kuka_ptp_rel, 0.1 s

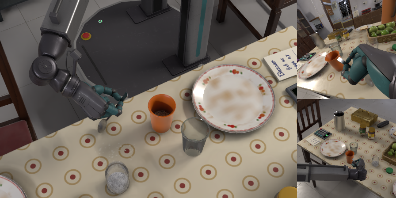R joints -45 78 226 65 -82 -31, 371 620 107, -84 8 -54, 10 99 0, 0, tips 18 37 104, 19 57 104, 7 33 70, -8 29 65, -17 31 57. Torso joints 613. Camera 671 1319 1243, -27 -49 -83, -88 48 0

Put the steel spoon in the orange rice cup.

PTP_REL {A1 0.23, A2 -0.79, A3 4.7, A4 3.39, A5 -1.56, A6 1.67}
GRIP(0.6)
